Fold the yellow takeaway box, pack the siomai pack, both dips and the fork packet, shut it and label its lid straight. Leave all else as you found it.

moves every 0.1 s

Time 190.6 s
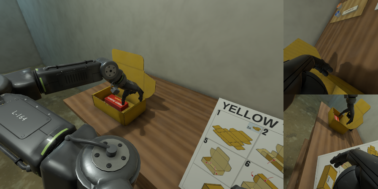C533 R552582268500600500460500592081t512489603i520589604m506590605r492534556l482533550e603556187 L492588372494599511408499460070t513502605i520420606m505419605r491466556l482467550e419541310 E569533

L546495448496522498500
L548495450495522498500
L553496459496520498500
L559497472497518498500
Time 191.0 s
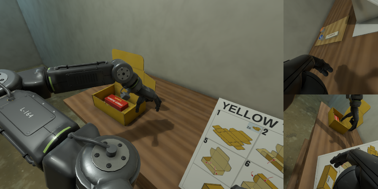C533 R552582268500600500460500592081t512489603i520589604m506590605r492534556l482533550e603556187 L510587357498600509401499484070t513502605i520420606m505419605r491466556l482467550e421542315 E569533

L565498486498514498500e537506555
L568499497498511499500
L569499503499510499500
L569499505500509499500
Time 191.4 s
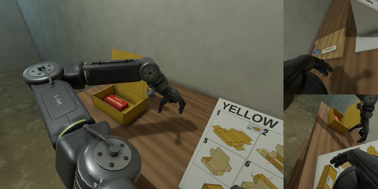C533 R552583268500600500460500592081t512489603i520589604m506590605r492534556l482533550e603556187 L530587356499600507400499497070t513502605i520420606m505419605r491466556l482467550e436544335 E569533

L569499505500509499500
L569499505500508499500
L569499505500508499500
L569500506501508499500
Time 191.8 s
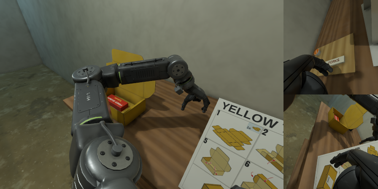C533 R552583268500600500460500592081t512489603i520589604m506590605r492534556l482533550e603556187 L557586359500600506400499509070t513502605i520420606m505419605r491466556l482467550e458552350 E569533

L569502508
L568505510501501499500
L567510514501495499500
L564515518501489499500e564515500
